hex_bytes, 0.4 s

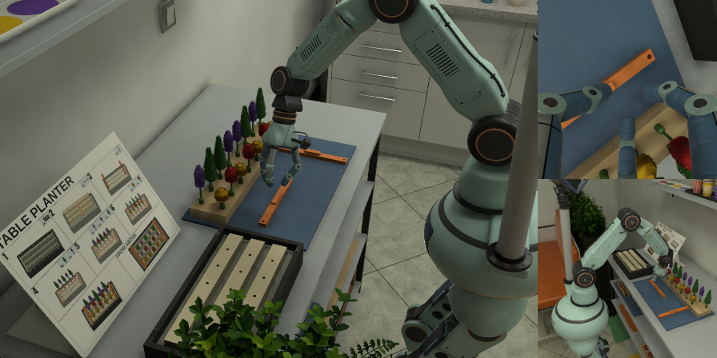R 14 885 1221, -15 91 -39, -97 -21 -12, 36, tips 0 -26 147, 22 13 147, -22 13 146. Base. Camera 981, 0 59 81, 100 0 0

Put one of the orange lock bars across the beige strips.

71B773A59800800800BED800800800800800800800800800800800800
